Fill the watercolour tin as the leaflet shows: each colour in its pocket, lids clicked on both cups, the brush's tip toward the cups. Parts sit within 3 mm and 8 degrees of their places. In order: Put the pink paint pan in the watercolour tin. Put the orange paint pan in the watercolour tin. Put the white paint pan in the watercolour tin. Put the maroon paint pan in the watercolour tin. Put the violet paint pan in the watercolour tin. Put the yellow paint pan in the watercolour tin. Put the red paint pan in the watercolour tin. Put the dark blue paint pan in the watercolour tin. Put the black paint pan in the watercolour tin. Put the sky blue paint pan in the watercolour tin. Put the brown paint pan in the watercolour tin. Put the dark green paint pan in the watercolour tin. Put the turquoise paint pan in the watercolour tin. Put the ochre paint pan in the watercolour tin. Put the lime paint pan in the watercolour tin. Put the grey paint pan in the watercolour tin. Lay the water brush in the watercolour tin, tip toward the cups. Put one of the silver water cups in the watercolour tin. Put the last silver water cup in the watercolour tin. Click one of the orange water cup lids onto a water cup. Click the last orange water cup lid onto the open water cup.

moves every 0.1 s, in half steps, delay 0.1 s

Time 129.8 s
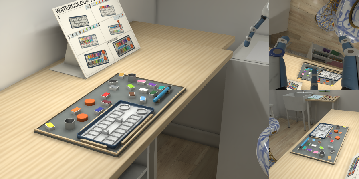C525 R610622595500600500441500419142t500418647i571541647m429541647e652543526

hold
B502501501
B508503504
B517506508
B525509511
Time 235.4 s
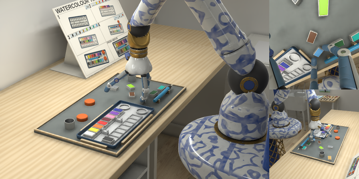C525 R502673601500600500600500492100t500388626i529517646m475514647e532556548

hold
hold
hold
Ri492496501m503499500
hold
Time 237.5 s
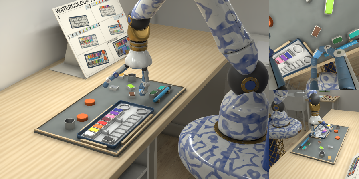C525 R501664597499600500600500507092t500388626i522512647m478512647e538552545

R489498429500432498500
R490500427500432498500
R492500428498434500500
R491500430498434500500
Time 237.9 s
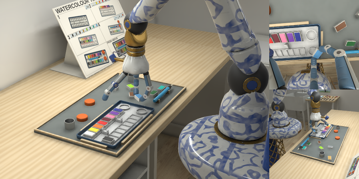C525 R499664580500600500582500558092t500388626i522512647m478512647e546547540

R492506438498440500500
R493514446500450500500
R492522460500464500500
R496524473498476500500
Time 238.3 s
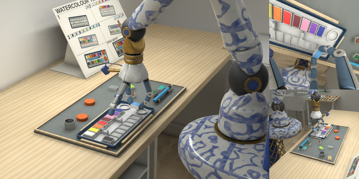C525 R498666569500600501557499582092t500388626i522512647m478512647e548546538

R498516488498488500500
hold
R500500500
hold
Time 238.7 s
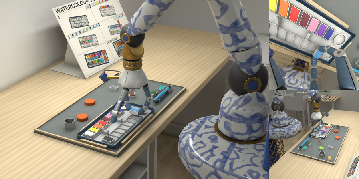C525 R497669567500600500550500586092t500388626i522512647m478512647e546547538

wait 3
R500502500500498500500
R502506500500496500500
R502510500500496500500
R502512500
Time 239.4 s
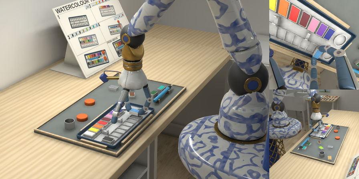C525 R498669567500600500549500587092t500388626i522512647m478512647e546547538

R500512498
R500508498
R500506500
hold
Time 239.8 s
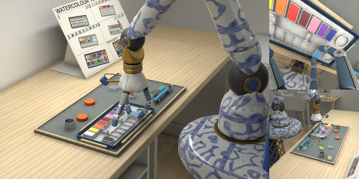C525 R498672567500600500549500587092t500388626i522512647m478512647e544548538

hold
hold
Ri510506500m498501500
Ri509505499m496502500
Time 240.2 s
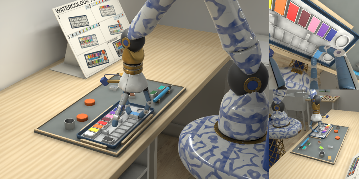C525 R498672567500600500549500587093t500388626i523513647m478512647e544548538

Ri508504498m495503500
Ri506503499m497502500
Ri501501501m500501500
hold
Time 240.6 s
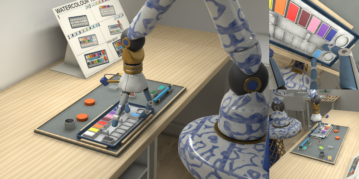C525 R498672567500600500549500587102t500388626i531517645m474514647e544548538

Ri498500501
Rm501500500
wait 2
R500476500
R501456504500502500500
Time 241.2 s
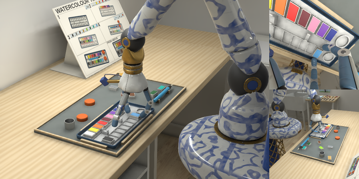C525 R498672567500600500549500587101t500388626i530517646m475514646e544548538

R498456526500516500500
R495472554500536500500
R490486584500556500500
R489494606500570500500
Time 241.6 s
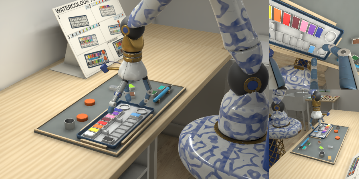C525 R497664577500600500567500574101t500388626i530517646m475514646e546547540

R487500615500576500500
R489502614502574500500
R491504602502566500500
R492508588502558500500
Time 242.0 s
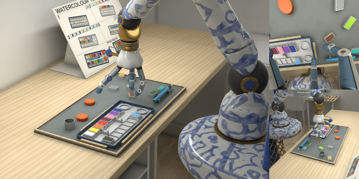C525 R494664600500600499595500530101t500388626i530517646m475514646e534554547

R493512566502544500500
R495512542502528500500e471524514
R499508520502514500500
hold
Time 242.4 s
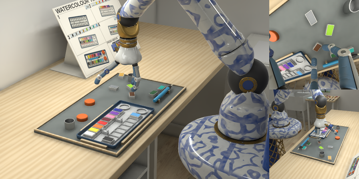C525 R493666610500600500600500508101t500388626i530517646m475514646e529559551

R500500502
hold
R500500500
hold
R500502500
R500510500
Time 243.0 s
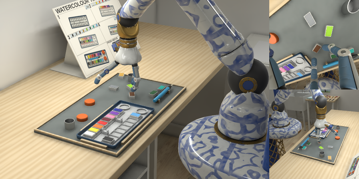C525 R493666610500600500600500507101t500388626i530517646m475514646e528559551

R498520500
R498528500
R498530500
R500526500500498500500
